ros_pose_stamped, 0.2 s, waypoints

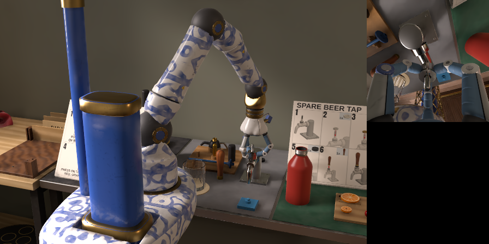R 412 -214 122, 0 1 -100, -78 -62 0, 27, tips 0 -22 132, 19 10 132, -19 11 132. Base. Camera -1066 -548 786, 87 35 -34, 37 -93 -1
pose: {position: {x: 0.4125, y: -0.2135, z: 0.1220}, orientation: {x: -0.901, y: 0.434, z: 0.003, w: 0.003}}
gripper: {position: 0.0275}
thumb: {thumb_x: 0.0000, thumb_y: -0.0221, thumb_z: 0.1318}
index: {index_x: 0.0186, index_y: 0.0103, index_z: 0.1315}
middle: {middle_x: -0.0187, middle_y: 0.0113, middle_z: 0.1323}
base: {forward: 0.0000, left: 0.0000, turn_left: 0.000}

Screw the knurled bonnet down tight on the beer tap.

pose: {position: {x: 0.4127, y: -0.2136, z: 0.1226}, orientation: {x: -0.772, y: 0.636, z: 0.005, w: -0.001}}
gripper: {position: 0.0127}
thumb: {thumb_x: 0.0000, thumb_y: -0.0181, thumb_z: 0.1298}
index: {index_x: 0.0108, index_y: 0.0079, index_z: 0.1275}
middle: {middle_x: -0.0112, middle_y: 0.0061, middle_z: 0.1278}
base: {forward: 0.0000, left: 0.0001, turn_left: 0.000}
